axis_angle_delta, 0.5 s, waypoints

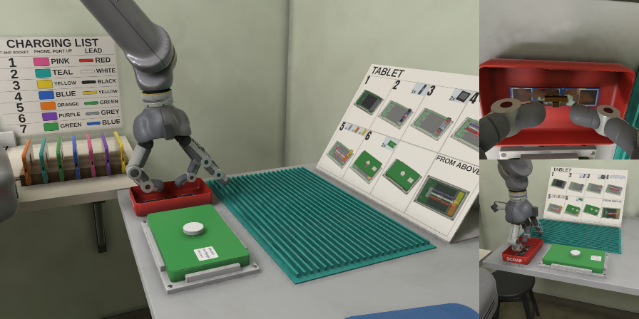R 445 -80 834, 8 -1 -100, 98 -17 8, 23, tips 0 -25 158, 30 110 168, 0 20 160, -30 111 168. Camera 146 -830 1152, 51 81 -31, 85 -53 0

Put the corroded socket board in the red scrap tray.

position: -1.0 0.2 10.2; rotation: 0.09 0.99 -0.11 3.1; gripper: 4.6; thumb: 0.0 -1.1 0.0; index: 0.0 1.2 -0.9; middle: 0.0 1.2 0.0; ring: 0.0 1.0 -0.8
